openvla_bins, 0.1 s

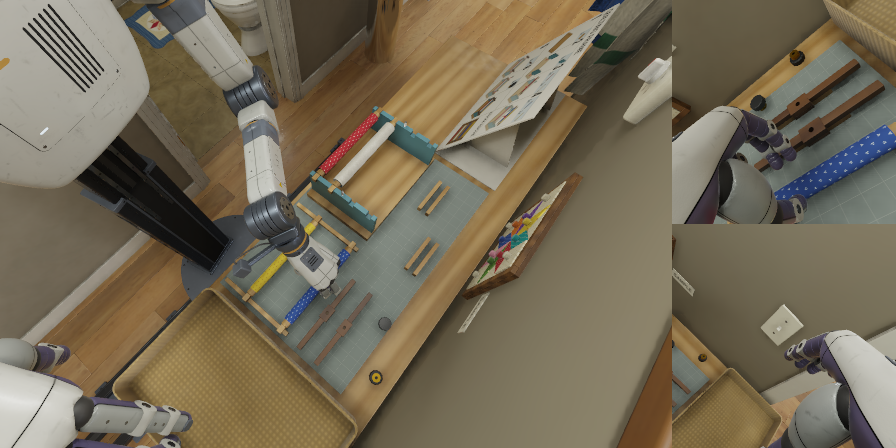R -173 130 256, 2 37 93, 90 41 -18, 96, tips 15 -12 123, 21 106 124, 4 106 125, -13 107 122, -28 104 102. L -42 129 739, 2 37 93, -77 -59 24, 33, tips 15 -23 124, 24 -71 126, 6 -70 125, -10 -40 66, -21 -39 60. Base. Camera 802, -2 -37 -93

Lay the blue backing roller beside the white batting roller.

128 128 128 128 128 128 255 128 128 128 128 128 128 128 128 128 128 128 128 128 128 128 128 131 135 128 128 128 86 128 128 128 128 128 128 128 128 128 128 128 128 128 128 128 128 128 128
